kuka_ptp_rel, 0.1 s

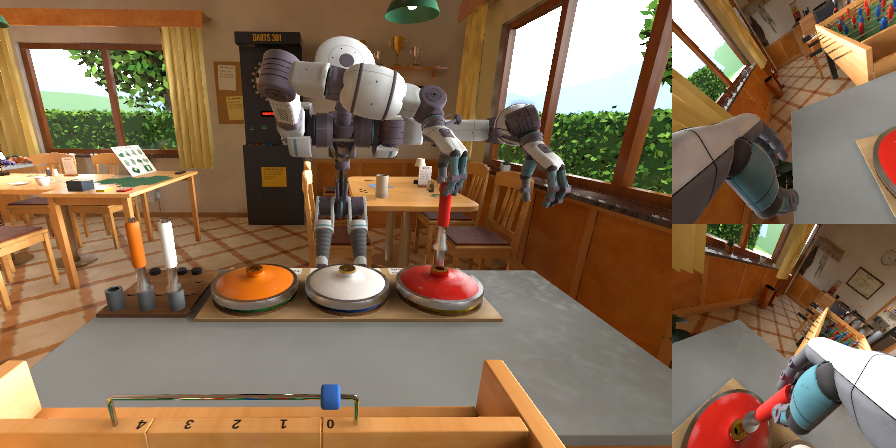R joints 139 3 -101 96 -109 74 -92, 688 273 344, 1 0 -100, 98 18 1, 22, tips 22 36 153, 31 78 154, 6 79 154. L joints 112 93 -78 116 66 -68 47, 623 571 302, -1 1 -100, -94 -34 1, 50, tips 22 -23 153, 30 -93 154, 6 -93 154. Torso joints 406. Base. Camera 1563 -43 505, -96 1 -29, 1 100 1

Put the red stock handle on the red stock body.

R: PTP_REL {A1 -0.07, A2 -0.28, A3 -0.11, A4 0.14, A5 -0.26, A6 0.10, A7 0.45}
R: GRIP(7.6)
